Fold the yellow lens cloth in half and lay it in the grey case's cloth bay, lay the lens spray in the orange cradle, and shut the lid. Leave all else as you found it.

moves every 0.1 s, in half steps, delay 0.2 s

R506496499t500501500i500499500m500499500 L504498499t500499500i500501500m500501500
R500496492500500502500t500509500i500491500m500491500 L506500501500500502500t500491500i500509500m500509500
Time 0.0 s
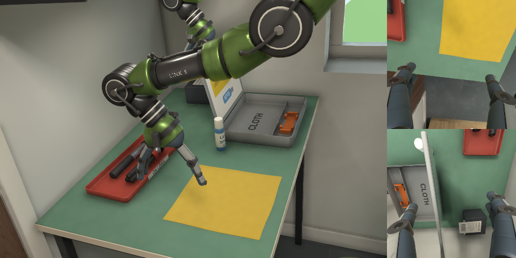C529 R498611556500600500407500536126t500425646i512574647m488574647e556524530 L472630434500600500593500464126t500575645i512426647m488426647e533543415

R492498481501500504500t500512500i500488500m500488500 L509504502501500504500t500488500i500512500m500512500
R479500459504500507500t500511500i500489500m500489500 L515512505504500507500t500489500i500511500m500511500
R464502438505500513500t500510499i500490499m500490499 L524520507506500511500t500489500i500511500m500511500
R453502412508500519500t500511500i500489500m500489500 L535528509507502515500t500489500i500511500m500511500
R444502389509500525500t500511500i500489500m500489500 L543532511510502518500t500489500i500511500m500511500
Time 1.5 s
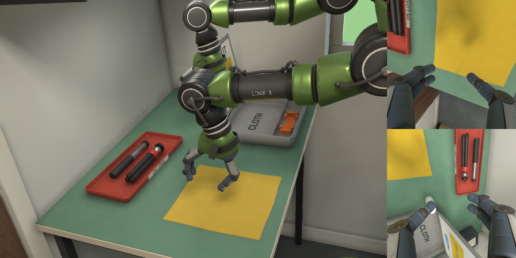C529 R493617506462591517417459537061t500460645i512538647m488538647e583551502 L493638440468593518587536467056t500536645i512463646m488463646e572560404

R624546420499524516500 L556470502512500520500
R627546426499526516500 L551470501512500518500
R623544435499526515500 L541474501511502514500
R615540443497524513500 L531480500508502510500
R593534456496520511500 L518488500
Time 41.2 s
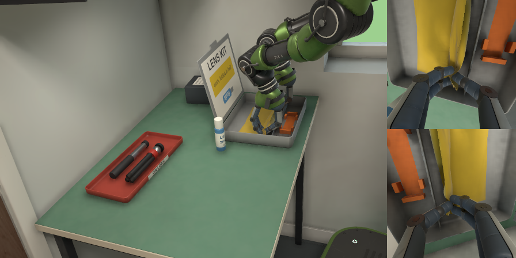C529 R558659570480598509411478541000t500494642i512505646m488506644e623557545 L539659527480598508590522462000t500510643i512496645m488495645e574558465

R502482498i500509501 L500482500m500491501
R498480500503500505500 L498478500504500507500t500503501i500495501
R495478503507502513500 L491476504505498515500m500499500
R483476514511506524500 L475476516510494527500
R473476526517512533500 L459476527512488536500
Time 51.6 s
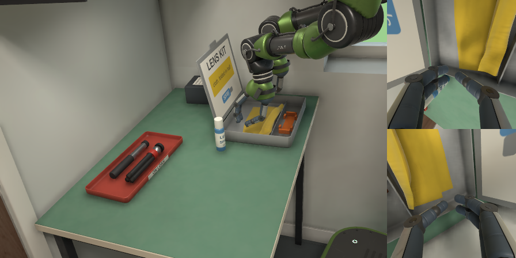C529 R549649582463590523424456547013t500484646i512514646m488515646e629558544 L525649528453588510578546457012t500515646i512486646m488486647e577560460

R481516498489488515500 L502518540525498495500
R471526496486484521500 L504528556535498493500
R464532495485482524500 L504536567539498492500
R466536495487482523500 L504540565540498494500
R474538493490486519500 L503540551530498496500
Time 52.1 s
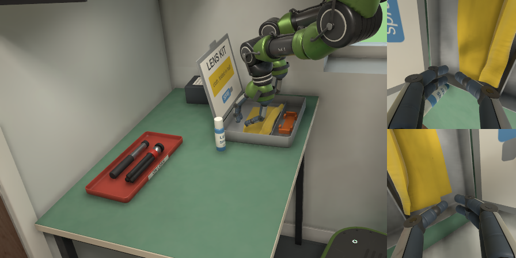C529 R546652581456588517424454546013t500484646i512514646m488515646e628558545 L525651534455587519579549463012t500515646i512486646m488486647e577559461

R483536495495492513500 L501538533520498500500
R491530496 L500530518511500502500
R495522497 L500522508
R496514499500498502500 L493512508502502502500
R492506502502498502500 L489506506501502504500
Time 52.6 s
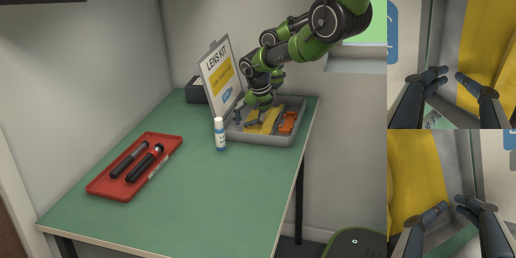C529 R541659580445583507426447542013t500484646i512514646m488515646e622556549 L525659544457583535581553474012t500515646i512486646m488486647e574558466

R489502504503496503500 L483502508501504504500
R485502507 L478502511501504506500t500501500
R484500510501496504500 L474500514503504505500
R482500510503496503500 L476500513501504506500t500502500
R487496507t500498500 L481496508
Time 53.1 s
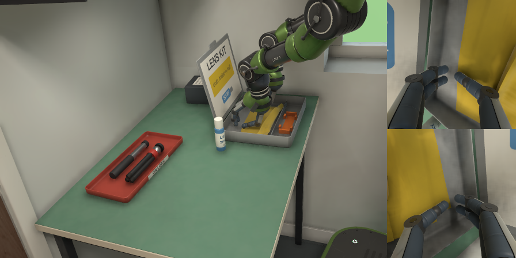C529 R540661581444582507426446541011t500486645i512514646m488515646e619554551 L523661546455582537579555473011t500514645i512486646m488486647e571557469

R493488504t500498501 L487488505t500502501
R500472502503502497500t500498501 L495474495496498501500t500502501
R512456498505506493500 L505456483492494500500t500501501
R533440491508512488500 L517440464485488497500t500499500
R550428485511516483500t500501499 L530428447481482496500
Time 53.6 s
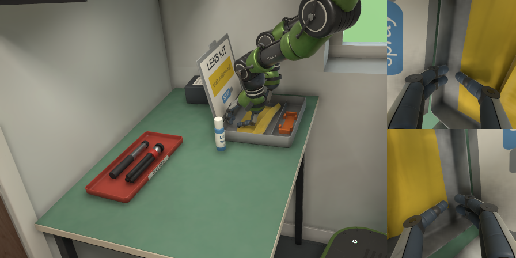C529 R537659583443582507426445539013t500484646i512514646m488515646e618554552 L519659548454581538577557472013t500516646i512486646m488486647e570556471

R566422482514520481500 L537422435478478492500
R570422481514522481500 L538424431476478493500
R562436483511520483500 L532436440480480494500
R547452488507516486500 L523454454485486495500
R527472492 L515472472
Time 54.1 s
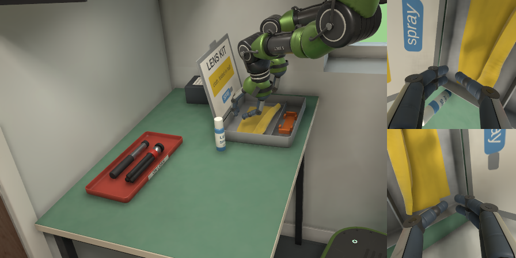C529 R546646580453586518425450543012t500485645i512514646m488515646e632559543 L524646538454586522582551474012t500516646i512486646m488486647e577560460

R514486497503504495500 L507486486494496499500
hold
hold
hold
R502500498 L502500500
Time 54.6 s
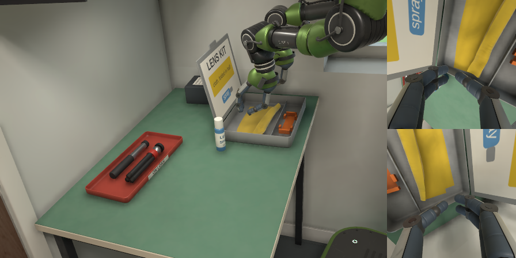C529 R552640579460588524425453547012t500485645i512514646m488515646e638560540 L527641531454588513585547476012t500516646i512486646m488486647e580561456

R502510498e498510500 L502510500e498510502
R502526498e498526500 L502526500e498526502
R500544500e498542500 L502544500e498542502
R500556500e496552501 L500556500e498552502
R500558500e498556500 L500558500e498556502
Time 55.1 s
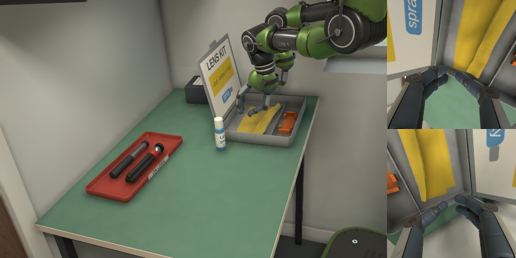C529 R552643579460588524425453546012t500485645i512514646m488515646e638562540 L527643531454588513585548476012t500516646i512486646m488486647e580562456

R502550498e500556500 L502550498e500556500
R502532498e502540500 L502532498e500540498
hold
hold
hold
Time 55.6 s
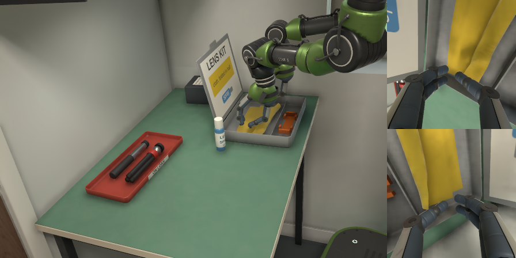C529 R552653579460588524425453546012t500485645i512514646m488515646e638572540 L527653531454588513585547476012t500516646i512486646m488486647e580572456

hold
hold
R503502495497498495500 L502504502498502492500
R504504491493498487500 L505508503497502484500
R506510482487494476500 L508514507491506469500
R507514476480492465500 L510522508487508456500
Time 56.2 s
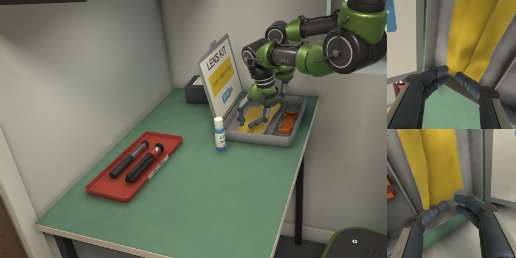C529 R552653578461589524424455546012t500485645i512514646m488515646e637573540 L527653532456589512585546475012t500516646i512486646m488486647e580573457

R507520474476490456500 L511526512485510448500
R505524476476492452500 L510528510484508446500
R503526483476494454500 L508526507485506450500
R504526489479496457500 L505522503487504458500
R503520493483498467500 L502516500489502468500
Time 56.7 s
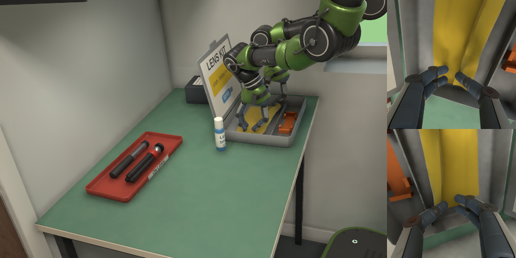C529 R554657574484598509414482547012t500485645i512514646m488515646e624570545 L530659533484599505593516468012t500515646i512486646m488486647e570569469

R503514495487500476500 L502510498493500479500
R503506497
L503500497499500494500
Rt500500501
hold
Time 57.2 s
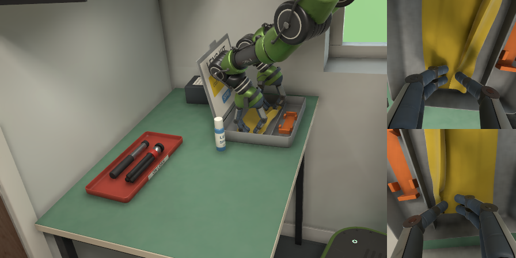C529 R554661573503600499412503547012t500485645i512514646m488515646e605560553 L530662534503600499594497466012t500515645i512486646m488486647e558561481

Rt500499501
hold
hold
hold
hold
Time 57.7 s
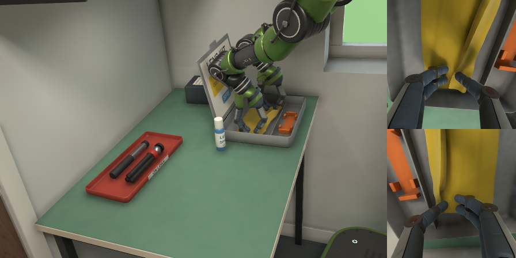C529 R554661573503600498412503547012t500485646i512514646m488515646e604559553 L531662534504600499594496466012t500515645i512486646m488486647e557561482

R503502497500498498500 L503502497
R505506497 L503508497
R503510497 L502510498
R503510497 L503512497
L503510497
Rt500498500i500501501m500500501 L503508497
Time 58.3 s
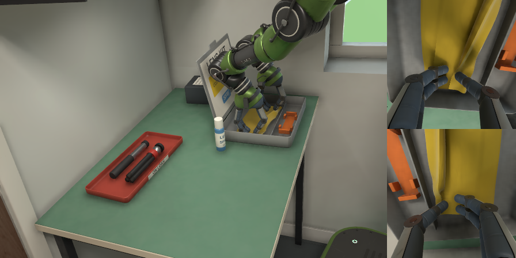C529 R554662573504600498411504546012t500485646i512514646m488514646e603558554 L531662534504600499594496466012t500515645i512486646m488486646e557560482

R504506499 L503506497m500499500
R504504499 L502504498t500501501
hold
R505504497i500502501m500501502 Lm500499501
Rt500499501i500503501
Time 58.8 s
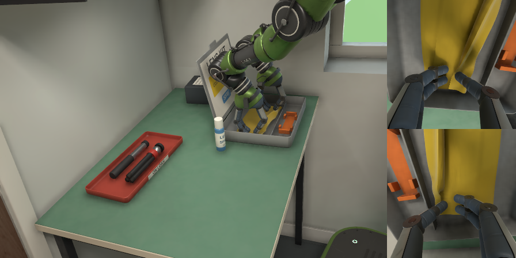C529 R554662573504600498411504546012t500484645i512513646m488513646e601557554 L531662534504600499594496466012t500515645i512486646m488486646e557560483

Li500499501
Rm500502502
Ri500503502 L500498500
Ri500503501
Ri500503501m500503501 L502500500
Ri500504501 Lt500501500
Rm500504501
Rm500504502 L502498500
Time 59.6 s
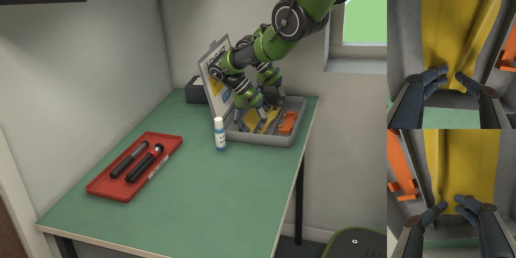C529 R554662573504600498411504546012t500484646i512513646m488513646e602558554 L530662534504600499594496466012t500515646i512486647m488486647e557560483

Rt500499500 Li500499500
Rm500504502 Lm500498500
Rt500499500i500504501
Rt500493500i500511501m500511501 L502500498t500507500i500494500m500493500
R504504499t500483500i500521501m500521501 L502504498t500517500i500486500m500486500
Rt500471499i500532499m500533500 L503506497500500502500t500528499i500479500m500479500
R500504500t500467499i500536498m500538499 L503506497t500536497i500470500m500471500
Rt500472498i500532497m500534498 Lt500526498i500468499m500469499
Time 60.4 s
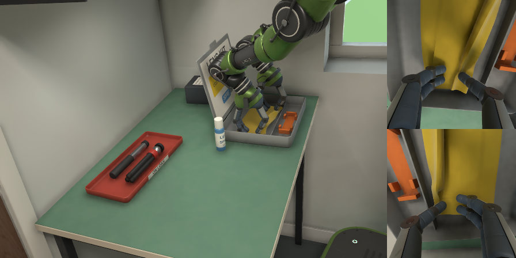C529 R554662573504600498411504546024t500478645i512520646m488519645e602558554 L531662534504600499594496466029t500525646i512480646m488479646e557560482

R502506500500500500500t500478498i500522497m500526497 L502506498500500502500t500509500i500470498m500472498
R503504497t500479499i500512499m500517499 Lt500497501i500475497m500477498
R505504497t500496501i500499501m500502501 Lt500494501i500481498m500483498
Rt500513500i500483503m500482502 Lt500497501i500489500m500490500
R507504496t500524497i500473501m500472500 L503500495498500500500t500495501i500509502m500509502
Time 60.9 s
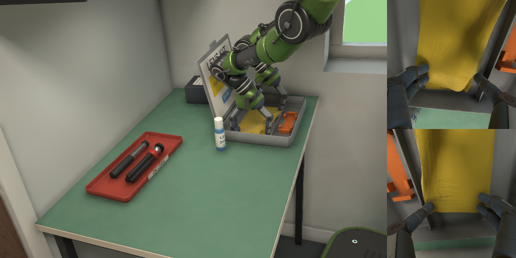C529 R552662574503600499411503546081t500458643i512557644m488556644e600556555 L531662534502600500594498466086t500550645i512448644m488447645e558561481

R505504497t500528494i500471500m500469499 Lt500488500i500521502m500519502
Rt500520495i500476498m500475498 L503502495500500500500t500479498i500529501m500526501
R505504497500500498500t500509499i500484499m500485499 L505502495500500500500t500477496i500527499m500526499
R504502499t500501502i500492500m500493500 Lt500485497i500521498m500520498
Rt500497504i500497501m500498501 Lt500493499i500515499m500515499
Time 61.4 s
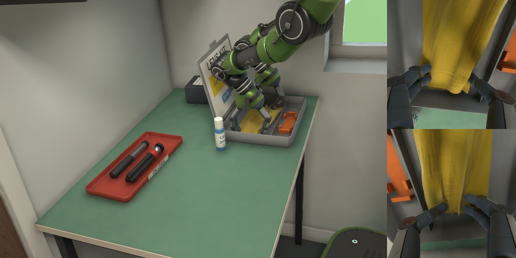C529 R552662574502600499411503546024t500486639i512529644m488526644e599556555 L530662534500600500594500466059t500534645i512458646m488458646e559562481

R506500499t500496504i500499502m500500502 L507502494t500499501i500509500
R504500499500500500500t500496503i500501502m500501502 L505502497500500500500t500501502i500505501m500506501
L505502497t500502502i500502501m500503501
R502502500 Lm500502501
Rt500499501i500501501 L505504497500500500500
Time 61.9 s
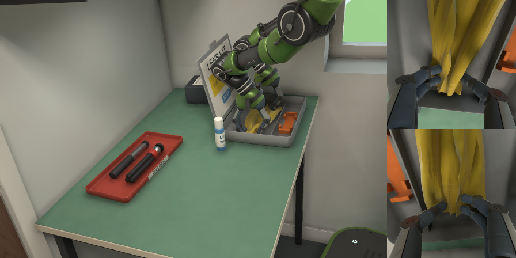C529 R552662574502600499411502546024t500483644i512525645m488523645e599555556 L531662533500600500594500466034t500525644i512475646m488473645e559562480

L505504497t500501500
L505504497498500502500
Lt500501500
hold
Li500501500m500501500
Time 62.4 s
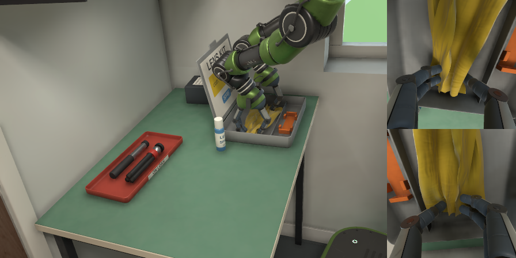C529 R551662574502600499411502546024t500482645i512524645m488521645e598554556 L531662533499600501594502466035t500526645i512474646m488473646e560563479

L505504497500500498500t500502500
hold
hold
Lt500501501
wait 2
R505498497500500500500 L503498497500500500500
R505492497500500502500 L503488497500500502500
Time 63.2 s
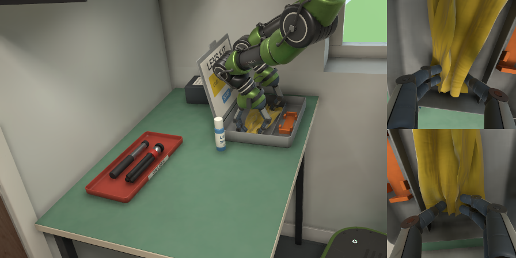C529 R551662574502600499411502546024t500481645i512524645m488521645e598554556 L531662533498600501594502467037t500527645i512474646m488473646e561563479

R505478497503500505500 L505468497504500511500
R504460499507500513500 L505444495507500525500
R506444501513502524500 L504426491513498542500
R509434502518504537500t500496501i500497501m500500501 L503416483518494555500t500501500i500498500m500499500
R510430510524506546500t500486500i500506500m500508500 L501416477518490557500t500509500i500489500m500490500
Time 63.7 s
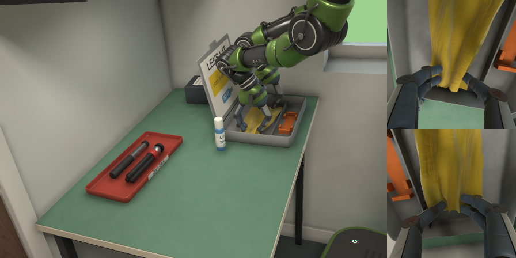C529 R551659574498600501411498546026t500481645i512526646m488523646e605560553 L531657533491600503594509467036t500528645i512475646m488474646e565566474

R508428519527510551500t500479500i500514500m500515500 L499428478517488552500t500517500i500481500m500482500
R505436525526510548500i500514500 L497448484512490536500t500518500i500481500m500482500
R503448524523510540500i500509500 L496472491507494521500t500512500
R502466518516506527500 L497486497i500494500m500494500
hold
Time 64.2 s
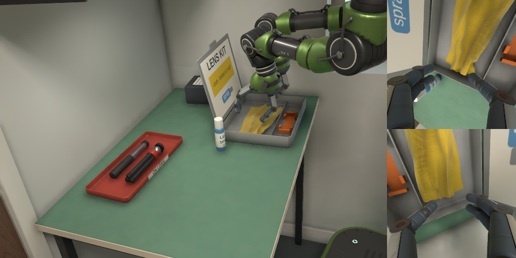C529 R552646577470593518419464547057t500462645i512537647m488536646e631571542 L530643530459591512587542475069t500544646i512458646m488458646e581573455

R501490504504502507500
hold
hold
hold
R500504498t500504500i500496500m500496500 L500504498500502498500
